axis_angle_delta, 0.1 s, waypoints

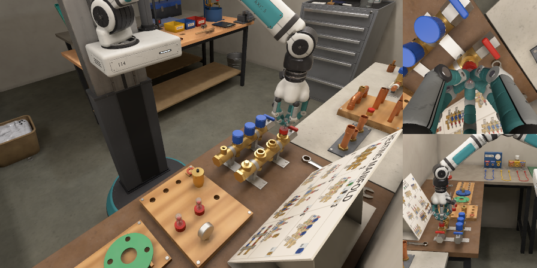R 655 280 132, 0 0 -100, 100 -2 0, 10, tips 0 -13 145, 12 -4 146, 8 10 146, -8 11 145, -13 -4 145. Base. Camera 997 -326 585, -64 47 -61, 62 78 -5

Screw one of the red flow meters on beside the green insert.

position: 0.1 -0.1 0.0; rotation: 0.00 0.00 -1.00 26.5; gripper: 0.0; thumb: -0.1 1.0 -0.6; index: -1.5 0.6 -1.0; middle: -0.9 -1.2 -0.8; ring: 0.7 -1.2 -0.8; little: 1.4 0.4 -0.9
base: -0.1 0.0 0.0
